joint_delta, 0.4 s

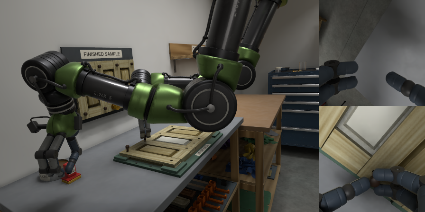R joints -38 19 78 -40 -91 -100, 530 38 37, 1 -1 -100, -71 71 -1, 3, tips 0 -10 129, 12 10 130, -12 9 130. L joints 28 9 103 19 -111 98, 452 438 92, -18 33 -93, 44 -81 -38, 36, tips 0 27 129, 12 -26 130, -12 -26 131. Torso joints 716. Base. Camera 3 678 320, 56 -81 -19, -83 -55 -9

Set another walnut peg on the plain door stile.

R500500487500511509497t500504498i500497499m500498499 Lt500500500i500500500m500500500 B500500500
